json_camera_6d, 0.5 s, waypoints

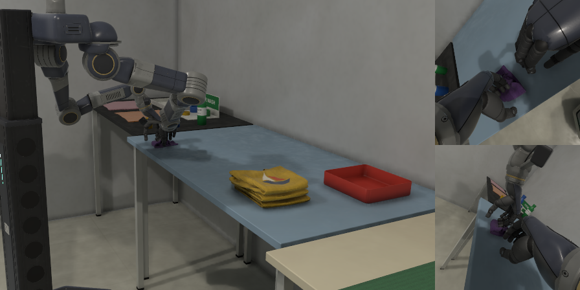R -227 -17 2105, -8 77 63, -12 -64 76, 20, tips 15 29 124, 21 64 125, 4 65 125, -13 65 122, -28 67 109. L -287 -27 2195, -23 96 15, -89 -14 -44, 46, tips 15 -19 125, 21 -80 124, 4 -80 125, -12 -75 121, -28 -77 109. Base. Camera 564, 2 -97 -25
{"right": {"position": [-0.227, -0.017, 2.105], "rotation": [-0.990, 0.012, -0.142, -0.117, -0.635, 0.763], "gripper": 0.020, "thumb": [0.015, 0.029, 0.124], "index": [0.021, 0.064, 0.125], "middle": [0.004, 0.065, 0.125], "ring": [-0.013, 0.065, 0.122], "little": [-0.028, 0.067, 0.109]}, "left": {"position": [-0.287, -0.027, 2.195], "rotation": [0.401, 0.238, -0.885, -0.887, -0.141, -0.440], "gripper": 0.046, "thumb": [0.015, -0.019, 0.125], "index": [0.021, -0.080, 0.124], "middle": [0.004, -0.080, 0.125], "ring": [-0.012, -0.075, 0.121], "little": [-0.028, -0.077, 0.109]}, "base": [0.000, 0.000, 0.000]}

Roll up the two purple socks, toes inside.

{"right": {"position": [-0.227, -0.018, 2.105], "rotation": [-0.990, 0.012, -0.142, -0.117, -0.635, 0.764], "gripper": 0.020, "thumb": [0.015, 0.029, 0.124], "index": [0.021, 0.065, 0.126], "middle": [0.004, 0.065, 0.126], "ring": [-0.013, 0.065, 0.121], "little": [-0.028, 0.066, 0.110]}, "left": {"position": [-0.306, -0.020, 2.186], "rotation": [0.402, 0.238, -0.884, -0.910, -0.002, -0.414], "gripper": 0.042, "thumb": [0.015, -0.019, 0.124], "index": [0.021, -0.076, 0.125], "middle": [0.004, -0.075, 0.125], "ring": [-0.012, -0.075, 0.121], "little": [-0.028, -0.077, 0.109]}, "base": [0.000, 0.000, 0.000]}
